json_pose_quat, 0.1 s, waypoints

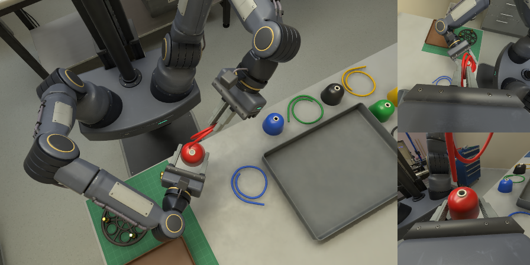R 395 119 996, -79 55 -25, 59 80 -12, 71. L 413 187 1178, 17 -61 -77, -96 -26 0, 11. Camera 678 89 1773, -40 8 -91, 34 94 -7
{"right": {"position": [0.395, 0.119, 0.996], "rotation": [0.594, -0.283, -0.739, -0.146], "gripper": 0.071}, "left": {"position": [0.413, 0.187, 1.178], "rotation": [0.203, 0.749, -0.572, 0.267], "gripper": 0.011}}

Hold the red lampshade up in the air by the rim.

{"right": {"position": [0.392, 0.112, 1.009], "rotation": [0.604, -0.298, -0.729, -0.125], "gripper": 0.068}, "left": {"rotation": [0.204, 0.748, -0.573, 0.266], "gripper": 0.000}}
